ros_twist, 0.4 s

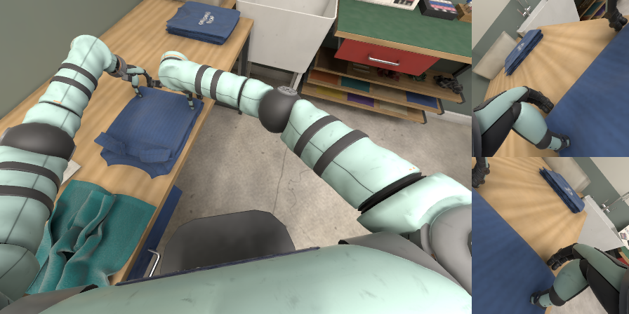R 625 63 823, -9 5 -99, 91 -40 -10, 52, tips 13 7 105, 18 72 105, 4 72 105. L 709 259 824, -9 5 -99, -89 44 10, 52, tips 13 -7 105, 18 -71 105, 4 -71 105. Base. Head -9 54. Camera 159 -9 1290, 41 -9 -91, -15 -99 3

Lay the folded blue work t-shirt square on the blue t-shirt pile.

right_twist: {linear: {x: -0.001, y: 0.001, z: -0.009}, angular: {x: 0.00, y: 0.00, z: 0.00}}
right_gripper: {position: 0.052}
right_thumb: {thumb_x: 0.000, thumb_y: 0.000, thumb_z: 0.000}
right_index: {index_x: 0.000, index_y: 0.000, index_z: 0.000}
right_middle: {middle_x: 0.000, middle_y: 0.000, middle_z: 0.000}
left_twist: {linear: {x: 0.000, y: 0.000, z: -0.009}, angular: {x: 0.00, y: 0.00, z: 0.00}}
left_gripper: {position: 0.052}
left_thumb: {thumb_x: 0.000, thumb_y: 0.000, thumb_z: 0.000}
left_index: {index_x: 0.000, index_y: 0.000, index_z: 0.000}
left_middle: {middle_x: 0.000, middle_y: 0.000, middle_z: 0.000}
cmd_vel: {linear: {x: 0.000, y: 0.000}, angular: {z: 0.000}}
head: {pan: 0.00, tilt: 0.00}
